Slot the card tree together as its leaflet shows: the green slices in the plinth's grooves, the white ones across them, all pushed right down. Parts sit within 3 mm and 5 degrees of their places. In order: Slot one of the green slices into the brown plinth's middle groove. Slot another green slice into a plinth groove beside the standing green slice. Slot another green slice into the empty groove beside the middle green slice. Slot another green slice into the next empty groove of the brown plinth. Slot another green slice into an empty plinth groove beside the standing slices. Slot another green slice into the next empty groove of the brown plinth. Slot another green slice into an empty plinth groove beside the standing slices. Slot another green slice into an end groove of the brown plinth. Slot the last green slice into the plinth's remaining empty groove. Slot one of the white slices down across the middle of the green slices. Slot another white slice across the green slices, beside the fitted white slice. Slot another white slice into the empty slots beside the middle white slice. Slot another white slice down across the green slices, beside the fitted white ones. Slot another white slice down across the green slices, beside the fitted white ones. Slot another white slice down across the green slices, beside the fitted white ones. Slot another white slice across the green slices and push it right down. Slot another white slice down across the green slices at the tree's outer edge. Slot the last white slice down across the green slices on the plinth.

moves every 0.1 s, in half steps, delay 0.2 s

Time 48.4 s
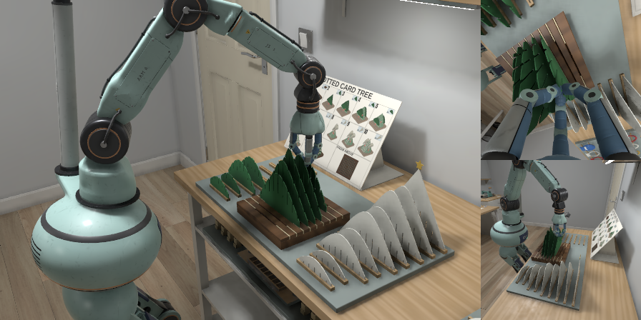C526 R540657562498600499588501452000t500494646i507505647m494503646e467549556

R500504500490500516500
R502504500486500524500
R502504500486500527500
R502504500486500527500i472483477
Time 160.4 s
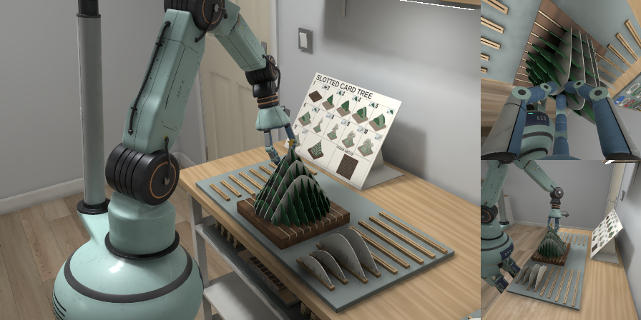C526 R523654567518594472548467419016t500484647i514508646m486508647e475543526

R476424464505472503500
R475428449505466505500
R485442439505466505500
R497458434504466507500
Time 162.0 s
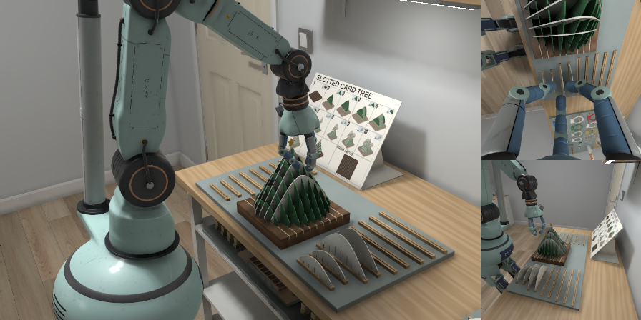C526 R537641521512599500599488497020t500482647i515509646m485509647e461531498

R541544454499464506500
R539548456499464506500
R539556454496464507500
R539562454497466505500
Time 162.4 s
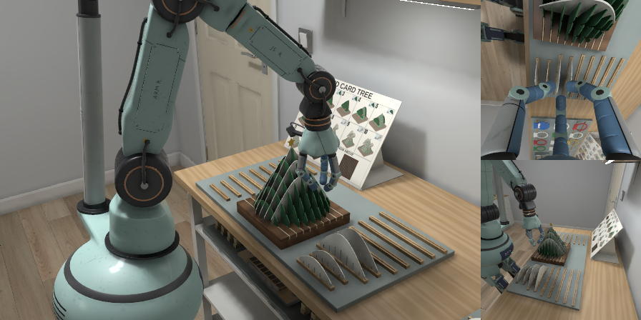C526 R545651511506600502597494524020t500482647i515509646m485509647e474535500

R536562461497470505500
R530560468497474503500
R520552476498480501500
R512540484498486501500
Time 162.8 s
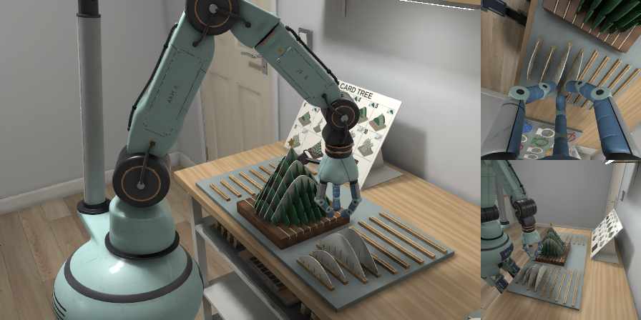C526 R553664502501600501589499546020t500482647i515509646m485509647e490542499

R505520495
hold
R500500500
hold
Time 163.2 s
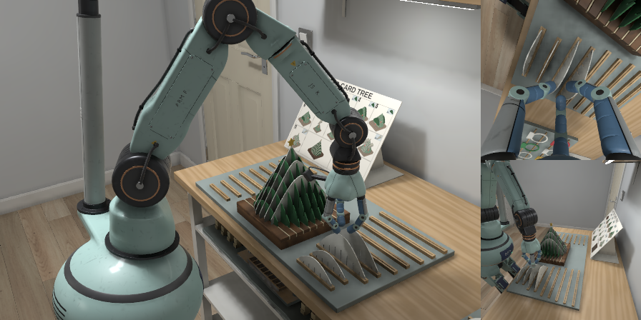C526 R555670500500600500586500551020t500482647i515509646m485509647e494545499

R500502500
R500514500
R500528500t500505500i496498500m505497500
R500532500
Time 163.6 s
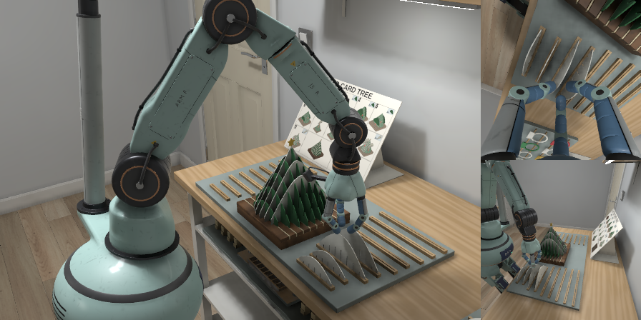C526 R555671500500600500586500551020t500482647i515509646m485509647e495545499

R498528500t500505500i496498500
R498514500t500505500i496497500m505497500
Rt500505500i496497500m505497500
R500500500t500505500i496497500m505497500
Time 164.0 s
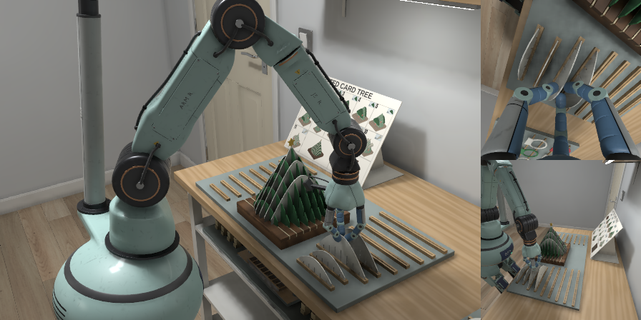C526 R555676500500600500586500551009t500488647i511507647m490506647e499548499

Rt500500499i495497500m501499499
Ri495497500
Rt500502499i496498499m502498499
Rt500506498i496497497m507496497
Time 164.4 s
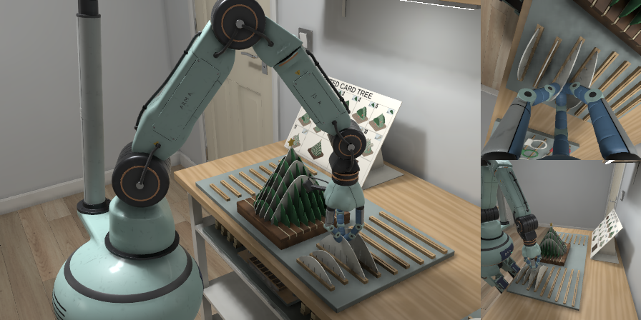C526 R555676500500600500586500551004t500489647i507505648m492505647e499548499

R500498500t500510497i492495494m511494495
R500484500t500511495i489493492m513492492
R500468500500496500500m511492493
R497452503500486500500
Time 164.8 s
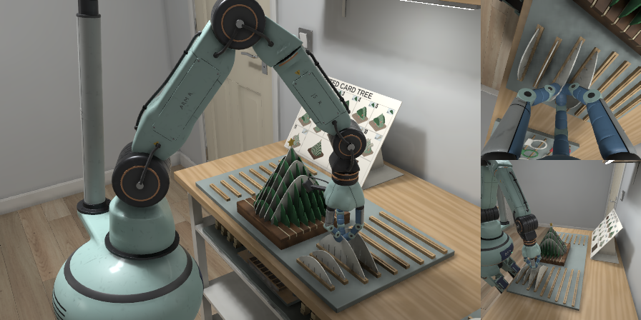C526 R555675500500600500586500551000t500491647i506504647m494504647e498547499

R496440507500474502500i491494494m510493493
R493438513500468502500
R492442517500466502500
R491446521500464502500
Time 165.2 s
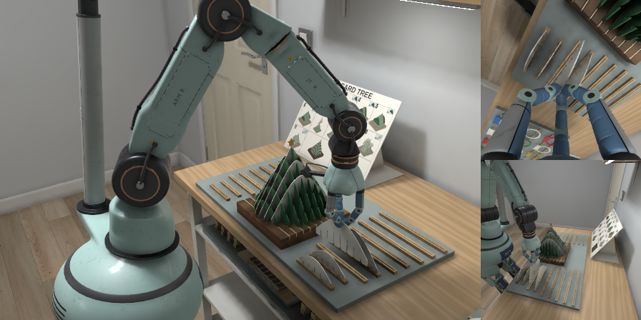C526 R554663502500600499576501565000t500491647i505504646m495504646e490542499

R491450522498462501500
R488456524498464501500
R488458524500464502500
R490460526500464502500t500510495
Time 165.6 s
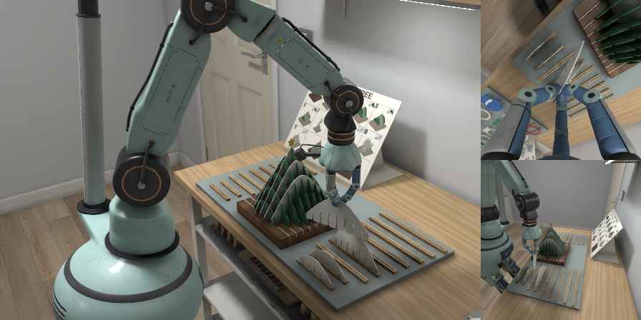C526 R552652507499600498556502583000t500491647i505505646m495504646e482538500

R489462528498464500500i491493494
R489466530498464500500
R489466530500464502500
R488470532500466502500
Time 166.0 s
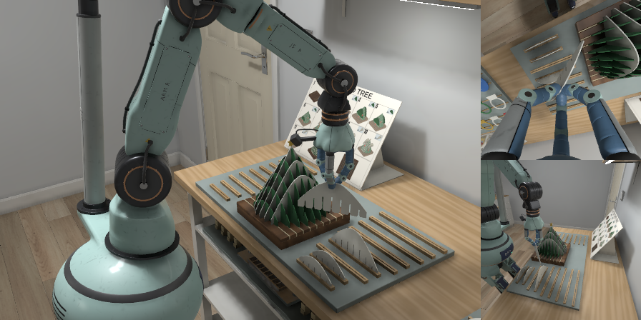C526 R549644513500600496531503595000t500491647i505505646m495504646e476536501

R488472534498466500500
R485474540498464500500
R484478542500464502500
R484486543500464502500
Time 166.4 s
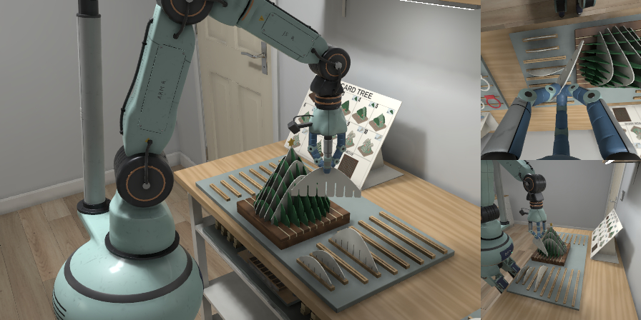C526 R546637520501600495504505600000t500491647i505505646m495505646e472534501

R481494545498464500500
R479502546498464500500
R479508548500466500500
R479516545500468500500
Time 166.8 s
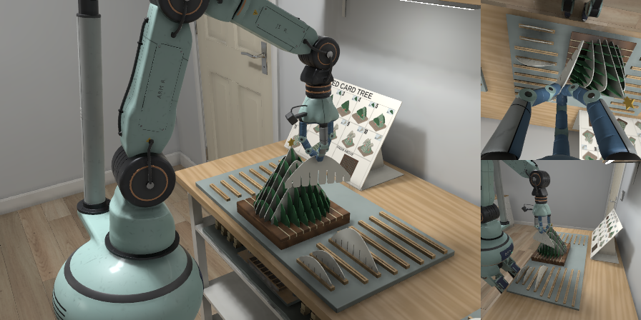C526 R542635530502600494477506597000t500491647i505504646m495504646e470534503

R481522539500472500500
R487526532500478500500
R488528524500480500500
R492528517500484500500
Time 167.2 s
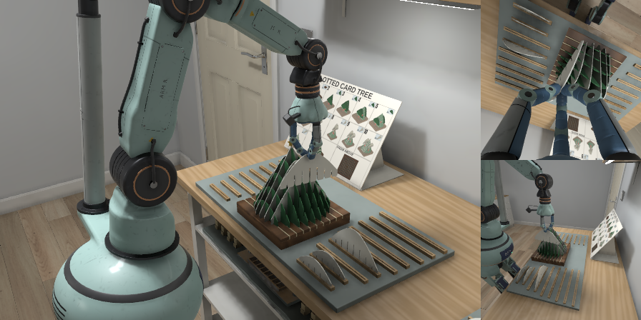C526 R538640539503600494457507590000t500491647i505504646m495504646e471535505

R496526509500488500500
R499516504
hold
hold
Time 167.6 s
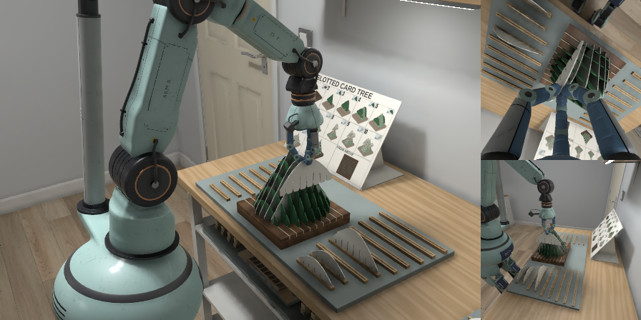C526 R537645541504600494449507585000t500491647i505505646m495505646e473536507

R499508504500502500500
R500516508500504500500
R501520506
R500524502
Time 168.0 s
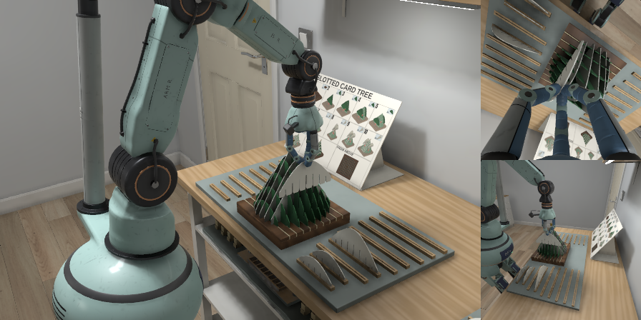C526 R537647542504600494450507586000t500491647i505504646m495505646e474536508

R498542500
R500556500
R502548499
R500530498
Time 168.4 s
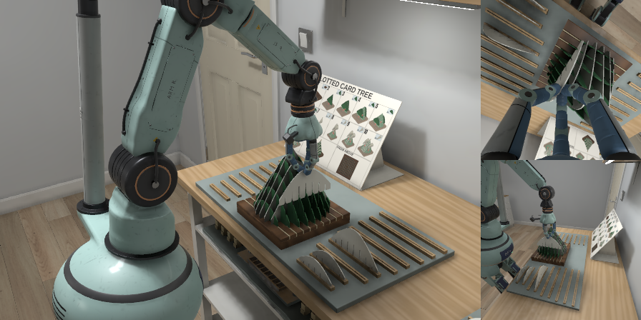C526 R537656543504600494450507586000t500491647i505504646m495504646e478538511

R500512498
hold
R500500500
hold
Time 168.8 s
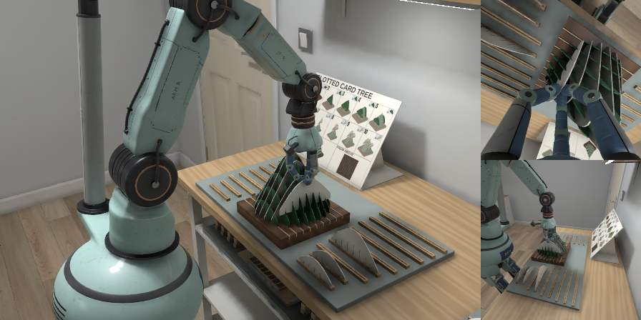C526 R537660542504600494450507586000t500491647i505504646m495505646e480539512

hold
R500500498508500502500
R499500496516500504500
R499502496519500506500
R500502498520500511500
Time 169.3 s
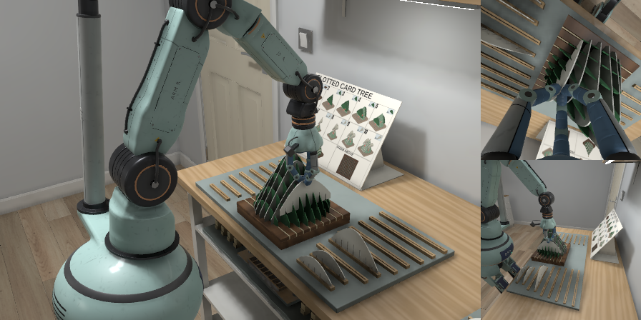C526 R537660542502600499450502587000t500491647i505504646m495504646e480539510

R502502499518500510500
R502502499513500507500t500507496i493495495m507494495
Rt500502499i498498499m503498499
Rt500499500i501500500m499500500
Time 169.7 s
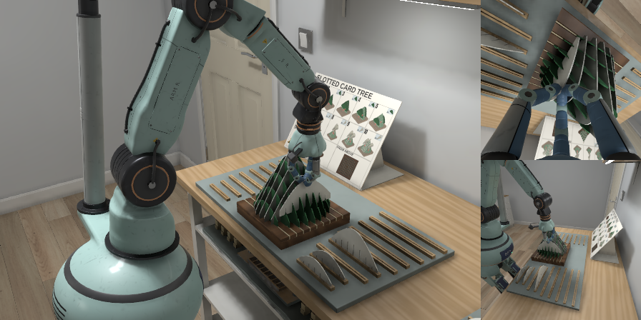C526 R537660542496599512450488586000t500491647i505505646m495505646e481539508

Rt500497500i503501500m497501500
Rt500495500i504502500m496502500
Rt500494500i506502500m494503500
Rm495502500
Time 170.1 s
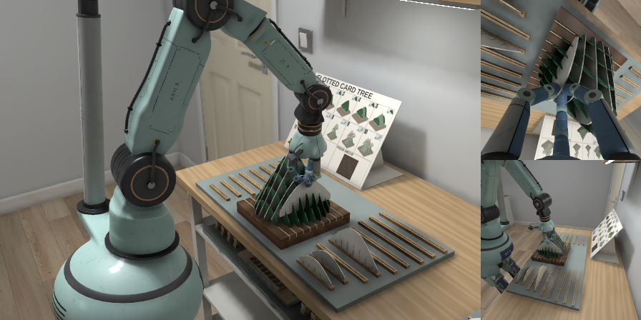C526 R537660542496599512450487586005t500488647i508506646m493506646e482539508

Rt500499499m496501500
hold
hold
Ri501500500m499500500
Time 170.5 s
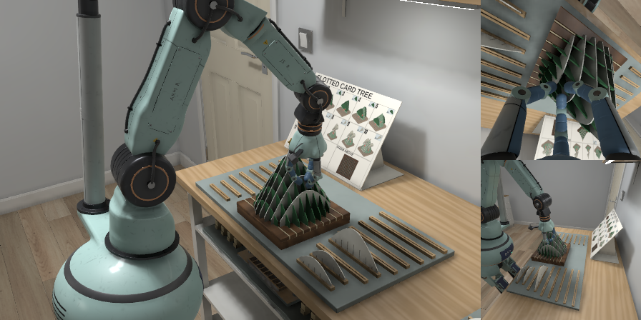C526 R537660542496599512450487586014t500485646i513507646m487508646e482539508

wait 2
R503508495510500510500
R507518487520498519500
R512522484525498518500
R509522488525500514500
R504518493517500508500
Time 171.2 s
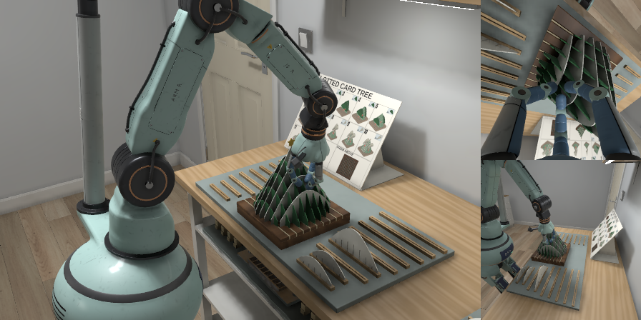C526 R538663540487597522451474584015t500485646i513507647m487508646e488542507

R501514496
R500508500
R500502500
R500490500
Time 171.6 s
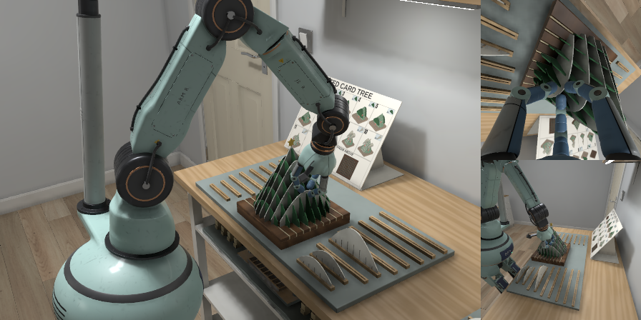C526 R539666539482593531453464580015t500485646i513508646m487508646e492544506

R500476500498502500500t500498500i502501500m498501500
R503464497498510500500
R506458491496520499500
R510458482494528499500
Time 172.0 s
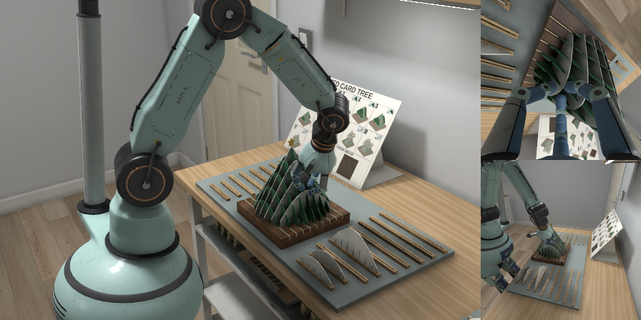C526 R539662539483594531454465581016t500484646i514508646m486508646e489542505

R516460473493532496500
R521468470491536496500
R521476470490536498500
R522482468492536500500
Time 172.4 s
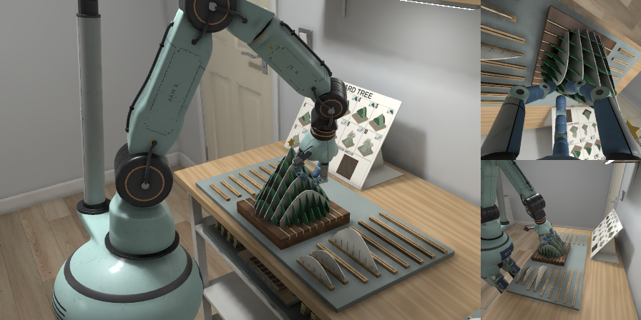C526 R542653535491595530473469591019t500483646i515509646m485509646e481538502

R524486467492536500500
R524492469490536500500
R524498469490536500500
R521502470492536500500
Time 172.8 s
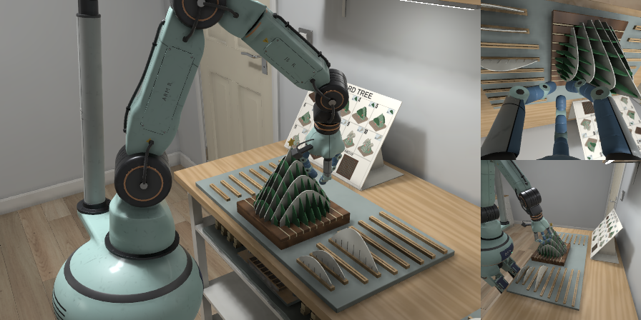C526 R547650527499597525499475597019t500483646i515509646m485509646e479537501

R521506470492536500500
R521508470491536502500
R521510470491536502500
R523514472491536502500
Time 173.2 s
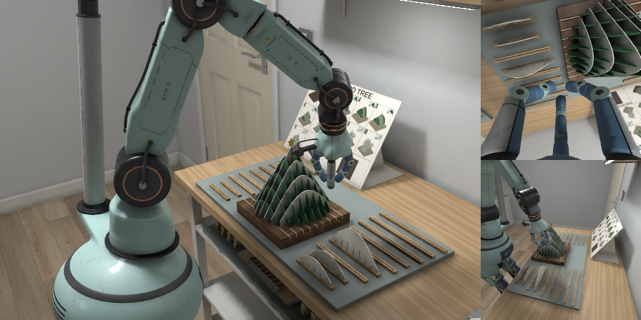C526 R552650521504598518525482595019t500483646i515509646m485509646e481537500

R521516472491536504500
R521520472491536504500
R520522474491536504500
R520526476493536504500
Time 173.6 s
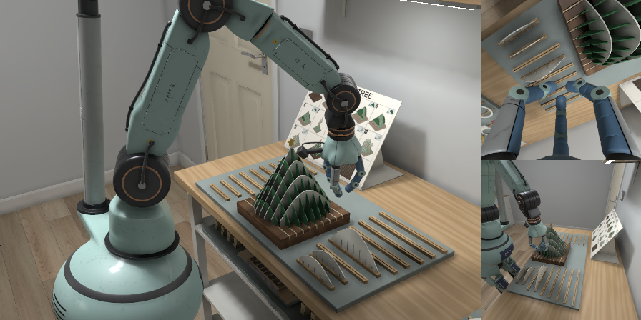C526 R557654514505599510551488585019t500483646i515509646m485509646e485540500

R518530477495534505500
R517532479495532505500
R515534481495530505500
R511532486495526503500
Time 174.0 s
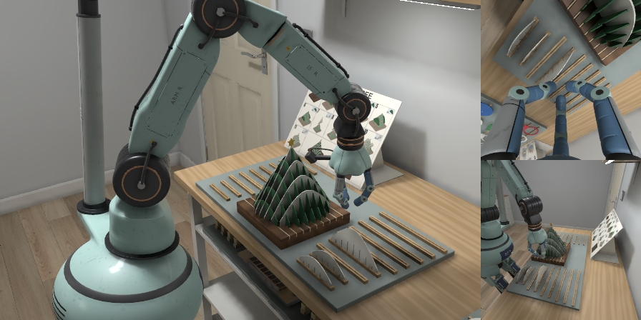C526 R561660509504600504572494569019t500483646i515509646m485509646e492543500

R509532490495522503500
R505530495497516503500
R503526497500514502500
R500514498
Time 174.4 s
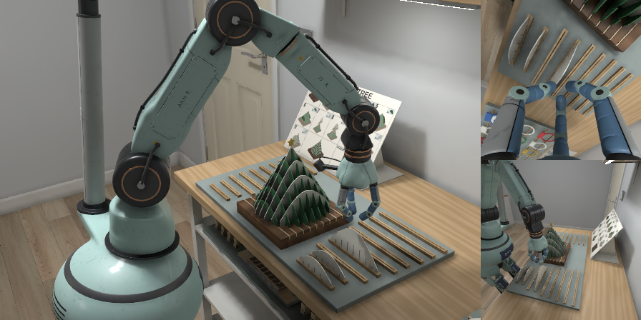C526 R563667506501600500584499555019t500483646i515509646m485509646e498548501

hold
hold
hold
R502514500
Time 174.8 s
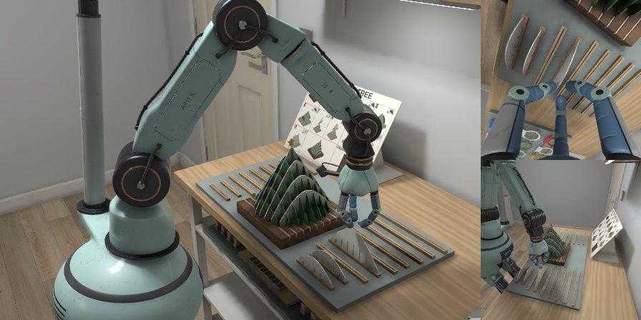C526 R563669505500600500586499551019t500483646i515509646m485509646e499548501

R502530500500500502500t500504500i496498500m504498500
R500534502
R500528500i496498500m504498500
R500516500t500504500i496498500m504497500
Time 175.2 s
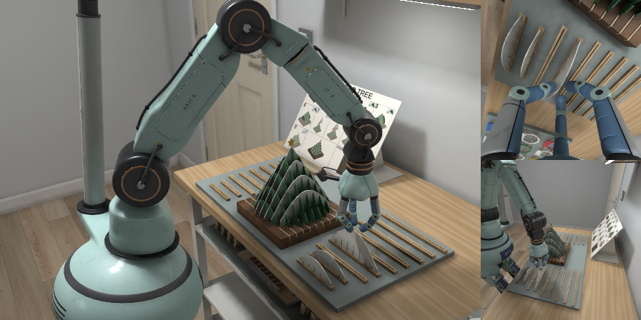C526 R564674505500600500586500551014t500486646i513508647m487508646e502551501

Ri496498500m504497500
Rt500504500i496498500m504497500
Rt500504501i496497500m504497500
Rt500499500i495497500m501500500
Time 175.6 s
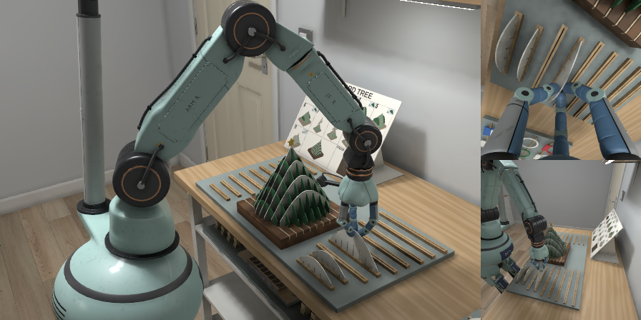C526 R564676505500600500586500551006t500489646i509506647m491505647e503552501

Ri495497500
Rt500504497i496497497m505497497
R500498500t500509496i493495494m509494494
R500484500t500511496i490494492m512493493
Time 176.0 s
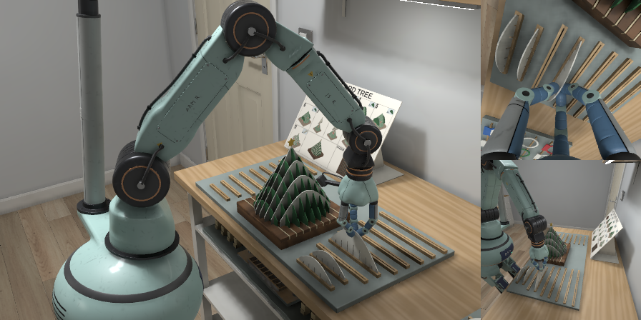C526 R564676505500600500586500551003t500488647i506504648m492505647e503552501

R498464501500504500500
R492438508500512500500
R484418517498520500500i492493494
R472410531498526501500i491494494
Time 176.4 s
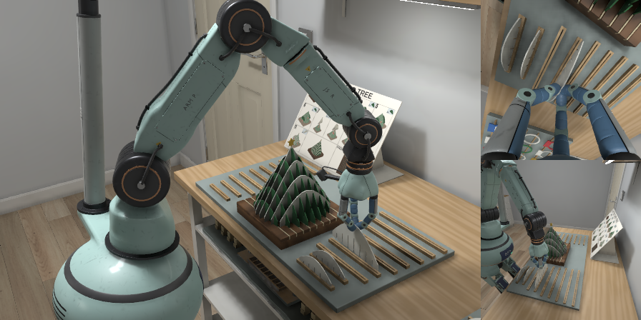C526 R563669506500600500588500547000t500491647i505504646m495504646e499548501

R461412542500530502500t500509495i491494494
R456414549501534502500
R453416551500538502500
R456422549500538502500t500508496
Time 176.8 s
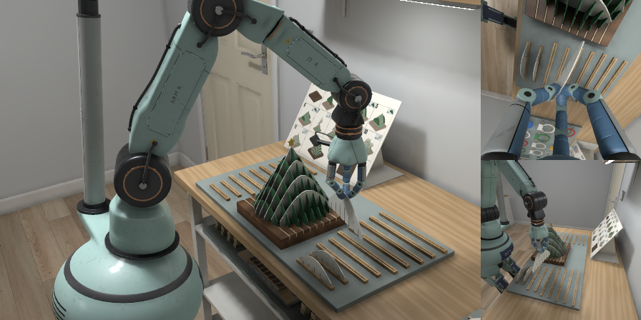C526 R555649515500600500596500526000t500491646i505504646m495504646e484539502

R458426548501538502500
R459428546501538502500
R459430546501538504500
R458434548501538504500
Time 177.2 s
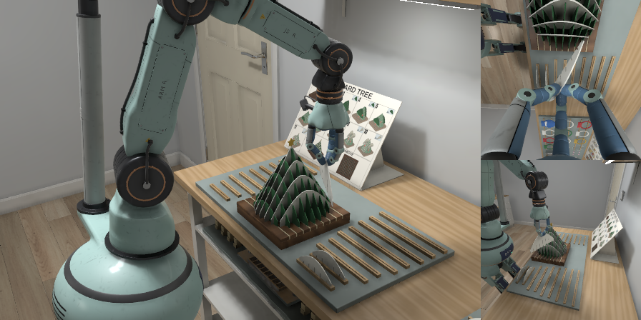C526 R546632525499600500600501497000t500491646i506504646m494504646e471534501

R460436550501538502500
R457440554501538502500
R456446556501536502500
R455454563501538502500
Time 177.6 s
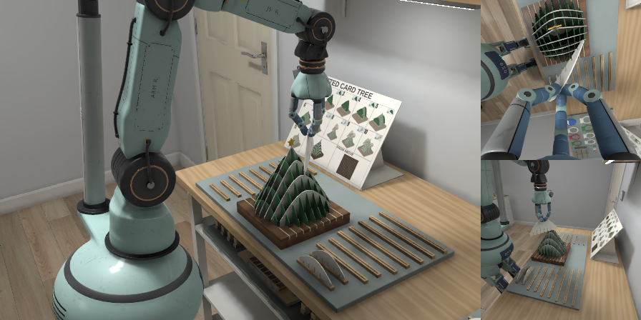C526 R536618536498600501595503469000t500491646i506504646m494504646e463532499

R453466569501538502500
R456494574501538502500
R462524575501538502500
R472556569503536503500
